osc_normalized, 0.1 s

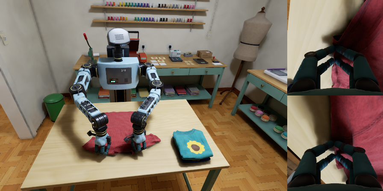R 627 -103 25, 11 0 -99, -90 43 -10, 0, tips 19 -9 128, 19 6 128, -19 7 128, -19 -7 128. L 633 100 24, 10 0 -99, -89 -45 -9, 0, tips 19 8 128, 19 -6 127, -19 -8 128, -19 7 128. Base. Camera 1242 20 788, -84 14 -53, 14 99 4

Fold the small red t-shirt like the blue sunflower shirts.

[0.005, -0.003, -0.001, 0.000, 0.000, 0.000, 1.00, 0.000, 0.000, 0.000, 0.000, 0.000, 0.000, 0.000, 0.000, 0.000, 0.000, 0.000, 0.000, 0.005, -0.001, -0.001, 0.000, 0.000, 0.000, 1.00, 0.000, 0.000, 0.000, 0.000, 0.000, 0.000, 0.000, 0.000, 0.000, 0.000, 0.000, 0.000, 0.000, 0.000, 0.000]
